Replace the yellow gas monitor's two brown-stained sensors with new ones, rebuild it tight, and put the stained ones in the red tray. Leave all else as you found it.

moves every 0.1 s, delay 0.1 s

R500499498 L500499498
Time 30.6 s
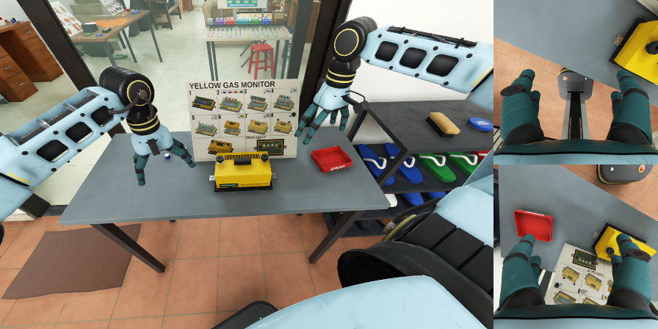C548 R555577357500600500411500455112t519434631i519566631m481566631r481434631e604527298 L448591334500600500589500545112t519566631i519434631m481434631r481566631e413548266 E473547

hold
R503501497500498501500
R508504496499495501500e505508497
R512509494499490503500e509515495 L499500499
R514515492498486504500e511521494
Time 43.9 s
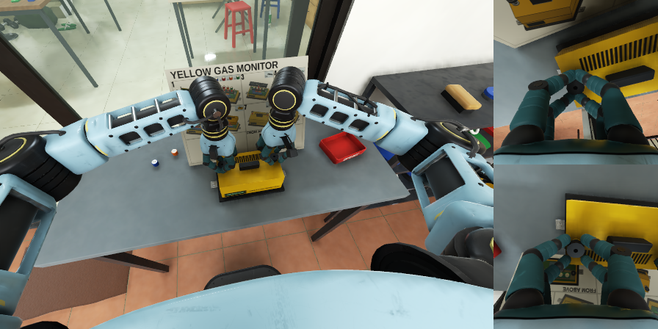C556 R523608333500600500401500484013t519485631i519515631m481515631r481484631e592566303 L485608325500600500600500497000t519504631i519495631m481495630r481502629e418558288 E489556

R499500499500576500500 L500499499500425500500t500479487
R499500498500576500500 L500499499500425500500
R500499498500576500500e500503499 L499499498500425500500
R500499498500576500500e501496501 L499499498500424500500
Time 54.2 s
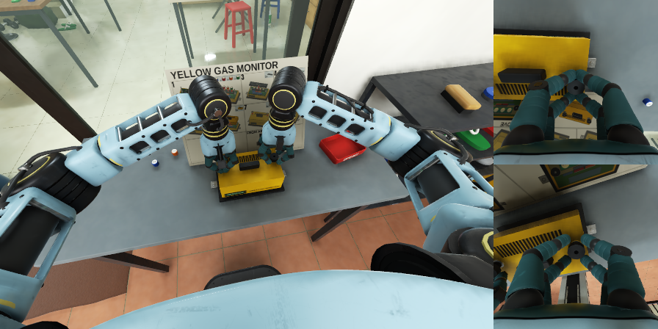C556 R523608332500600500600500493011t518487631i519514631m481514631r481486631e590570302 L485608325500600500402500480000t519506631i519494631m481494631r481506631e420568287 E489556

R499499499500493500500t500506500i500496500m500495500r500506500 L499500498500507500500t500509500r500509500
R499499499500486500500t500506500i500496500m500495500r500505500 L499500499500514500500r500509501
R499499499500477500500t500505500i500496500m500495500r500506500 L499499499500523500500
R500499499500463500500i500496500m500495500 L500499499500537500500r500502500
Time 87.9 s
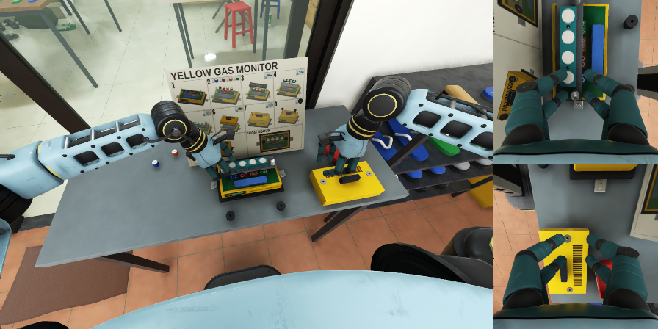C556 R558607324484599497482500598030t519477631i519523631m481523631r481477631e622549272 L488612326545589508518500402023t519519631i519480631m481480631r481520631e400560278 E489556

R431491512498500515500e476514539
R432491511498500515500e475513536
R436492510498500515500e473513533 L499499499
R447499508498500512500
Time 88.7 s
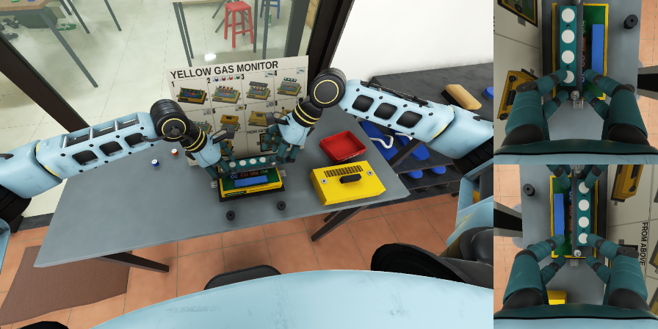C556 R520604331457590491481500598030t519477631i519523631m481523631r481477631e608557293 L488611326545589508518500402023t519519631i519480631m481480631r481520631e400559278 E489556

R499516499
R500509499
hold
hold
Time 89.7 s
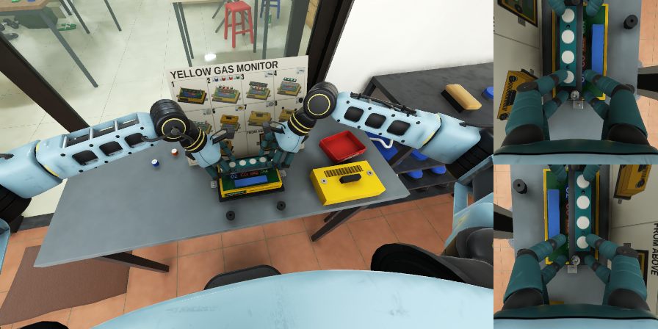C556 R519611332456589492482500598022t519481631i519519631m481519631r481480631e607560293 L488611326545589508518500402019t519517631i519482631m481482631r481518631e400559278 E489556

Rt500504500i500496500m500496500r500504500 Lt500499500i500502500m500501500r500499500
Rt500504501i500497501m500497501r500503501 Lt500495498i500506498m500506498r500494498
Rt500505500m500496501r500504501 Lt500498500i500502500m500503500r500497500
Rt500501500m500499500r500501500 Lt500496499i500506498m500506498r500494498
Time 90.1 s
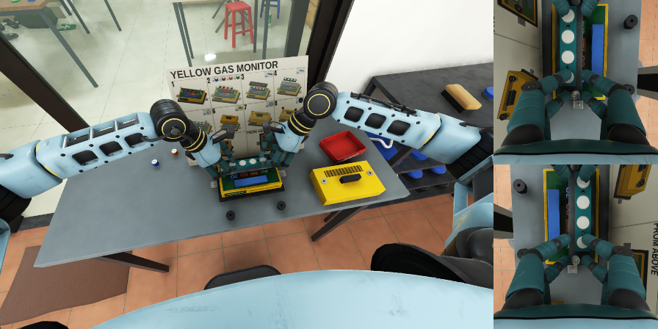C556 R519611332456589492482500598014t519486631i519516631m481516631r481484631e607560293 L488611326545589508518500402009t519513630i519488631m481486631r481514631e400559278 E489556

Rt500505498i500494498m500493498r500507498 Lt500494498i500510496m500510496r500489496
R500496499t500501500i500497500m500498500r500502500 L499496499t500501500i500499500m500501500r500499500
R500490499t500504499i500495498m500494498r500506498 L499490499
R500480499t500506498i500491497m500489496r500511496 L500480499m500501501
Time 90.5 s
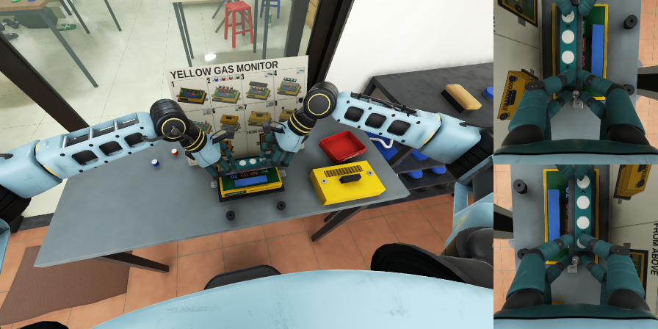C556 R519610332456589492482500598007t519489631i519512630m481514631r481486631e607560293 L488611326545589508518500402001t519510630i519492629m481486631r481513631e400559278 E489556

R499468499t500499501i500501501m500499500r500502500 L500468499t500502501r500498500e498484502
R501464497t500497501 L499464496i500498501
R506470493 L496470491m500503500
R513486486 L492486482m500503499
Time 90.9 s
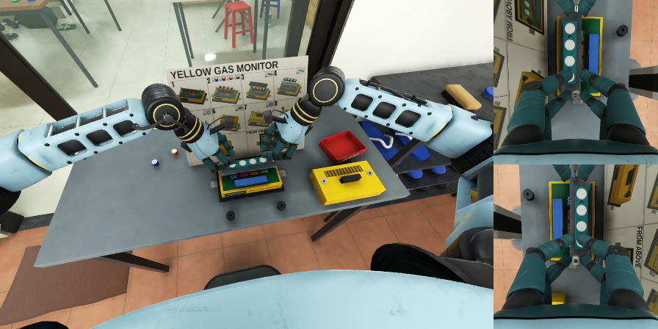C556 R519601331456589492482500598006t519489631i519511631m481514631r481486632e607557294 L488601325545589508518500402009t519513631i519488631m481486632r481514632e400555278 E489556

R520505479500501500500t500499500 L487505473r500497499
R528521472m500498500r500503499 L483522463m500503499
R535533466 L479534455m500503499r500496499
R539539462499501500500 L477539450499499500500
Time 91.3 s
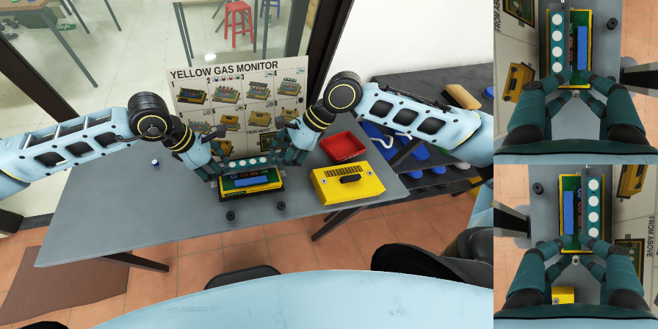C556 R526603325456589493483499599009t519488631i519512631m481514632r481486632e613555287 L483603317545589509518501402010t519513631i519487631m481486632r481514632e394555273 E489556

R541541460m500497499r500503499 L475541448m500504498
R538540463499501500500 L477540451
R532537468 L481538459
R523533478 L486533471r500495498
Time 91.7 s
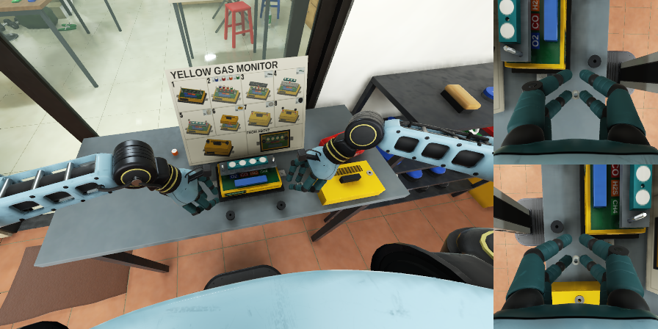C556 R539616313455589493484500599009t519487631i519512631m481514632r481487631e622551272 L475617301545589509519500402010t519513631i519487631m481487631r481514632e385559261 E489556

R513527487 L492527483
R506520494m500497498r500504499 L496520492
R502513498m500496498 L499513497500499500500
R501508498 L499508499r500495498
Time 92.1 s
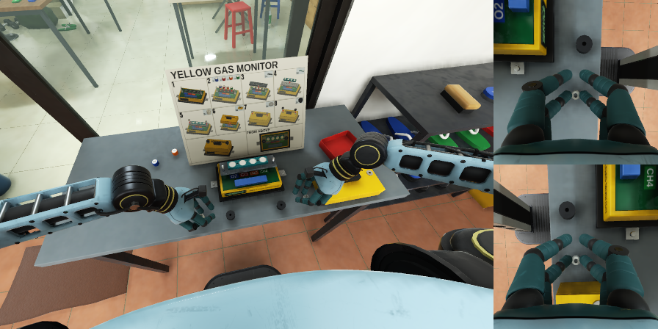C556 R544625308455589493484500599009t519487631i519512631m481513631r481487631e624549267 L473626295545589508519500402010t519513631i519487631m481487631r481513631e382562254 E489556

R500503499 Lm500505498
Rr500504498
hold
Lr500495498
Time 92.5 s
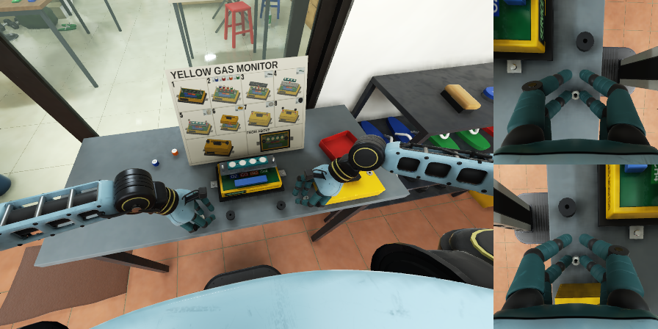C556 R544627308455589493484500599009t519487631i519512631m481513631r481487631e624550267 L472627295545589509520500402010t519513631i519487631m481487631r481513631e382563254 E489556

Rm500496499
Lm500505498
Rt500494500i500506500m500502499r500498499 Lt500506500i500494500m500499499r500501498
Rt500493500i500507500m500504499r500496499 Lt500518500i500482500m500485499r500515499
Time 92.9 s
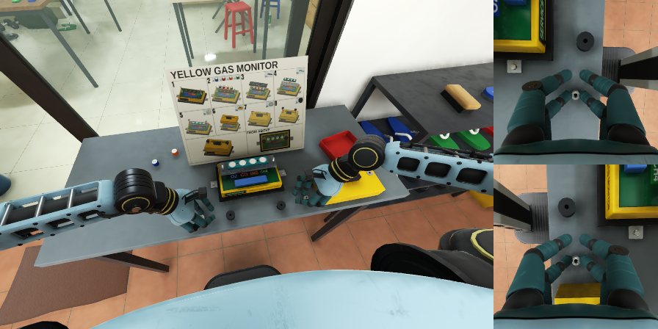C556 R544627308455589493484500599009t519487631i519513631m481513631r481487631e624550267 L472627295545589509520500402010t519513631i519487631m481487631r481513631e382563254 E489556

Rm500505499r500495499 Lt500521500i500478500m500477499r500523499
Rm500505500r500495500 Lm500478500r500522500
Lm500488500r500513500
Rm500502501r500498501 Lt500503500r500504501
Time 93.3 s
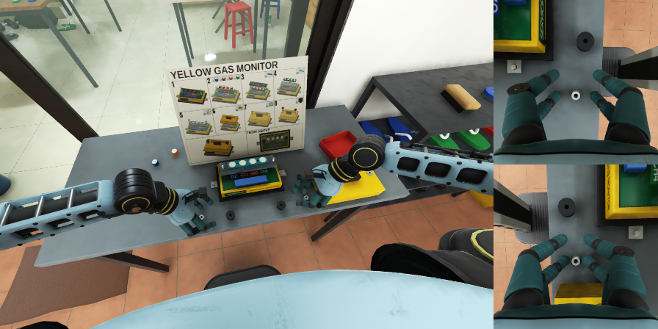C556 R544627308455589493484500599022t519481631i519519631m481518630r481482630e624550267 L473627295545589509520500402050t519533631i519467631m481467631r481533630e382563254 E489556

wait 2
L500499499
R500498499
R500497499 L500497499
R500493499 L500493499
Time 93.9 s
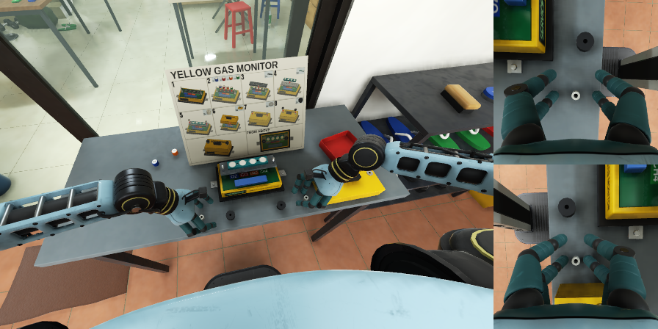C556 R544626308455589493484500599023t519481631i519519631m481520631r481481631e624550267 L473627295545589509520500402054t519535631i519465631m481465631r481535631e382563254 E489556

R499488500 L501487500500500501500
R499478505 L506477507499500503500e505490516
R499470514 L513469515499501506500
R500465529500499500500 L522462527498501509500
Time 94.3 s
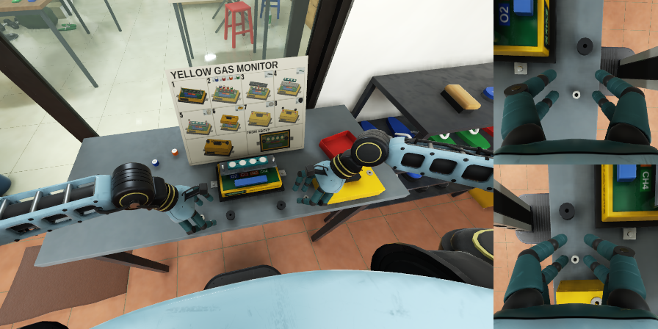C556 R544622309455589493484500599023t519480631i519519631m481520631r481481631e624549267 L474622296543590509520500402054t519535631i519465631m481465631r481535631e383562255 E489556

R500466541 L529459535498501512500
R500469545 L534458539497501514500
R499474542500499500500 L535459539497501515500
R499480531 L534466537498500514500
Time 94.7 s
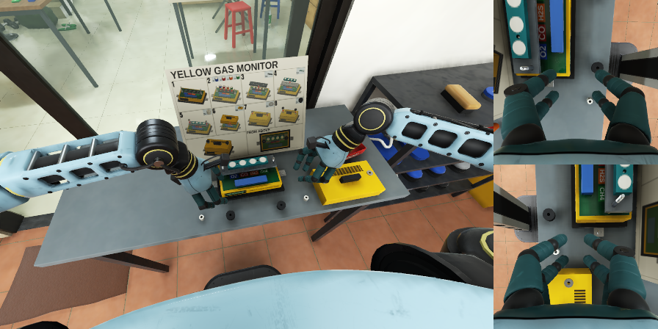C556 R544611322456589492483501599023t519480631i519519631m481520631r481481631e623550271 L483609308530595505519499402054t519535631i519465631m481465631r481535631e393556272 E489556

R499486520501499500500 L533477535498500514500
R499492510 L534495537498500514500
L535510540498501515500
L533522539499501514500
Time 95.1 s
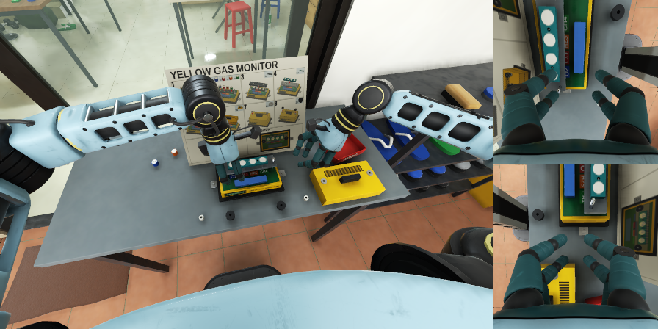C556 R544606329456589492482500598023t519480631i519519631m481520631r481481631e620552277 L494602320514599501518499402054t519535631i519465631m481465631r481535631e413550287 E489556

L528528533500501512500
L518529522500500508500
L508528511501500504500
L501523504
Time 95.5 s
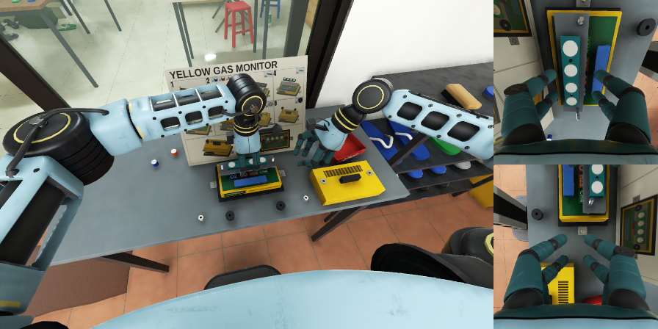C556 R544606329456589492482500598023t519480631i519519631m481520631r481481631e619553277 L503611330500600498518498402054t519535631i519465631m481465631r481535631e434550293 E489556

L499517501
L499510500
R500499499
hold
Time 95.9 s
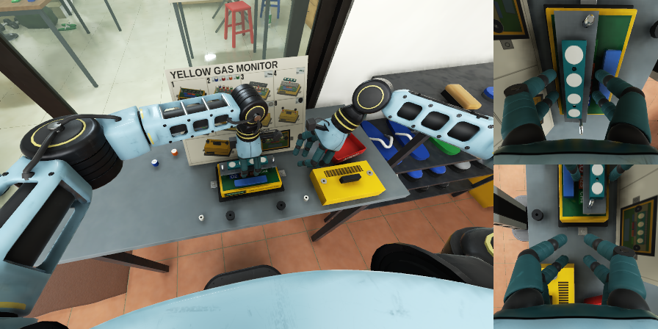C556 R544606329456589492482500598023t519480631i519519631m481520631r481481631e620553277 L503617331500600500517500402054t519535631i519465631m481465631r481535631e437553293 E489556

hold
hold
Rt500497500i500503500m500503500r500497500 L499499498t500494500i500506500m500506501r500494500
Lt500498500i500503500m500503501r500496500
Lt500491498i500514498m500513498r500486497
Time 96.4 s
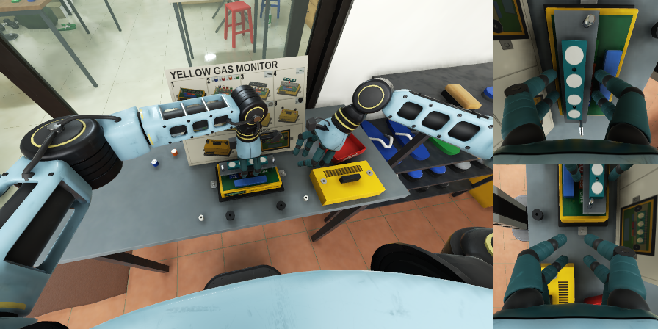C556 R544606329456589492482500598025t519479631i519520631m481521631r481480631e620552277 L503617331500600500517500402050t519533631i519467631m481467631r481533631e437553293 E489556

Lt500495500i500505500m500505500r500494500
Lt500495500i500505500m500505500r500495500
Lt500497500i500506499m500506499r500493499
Lt500489497i500518495m500519495r500481495
Lt500482495i500529490m500529490r500471490
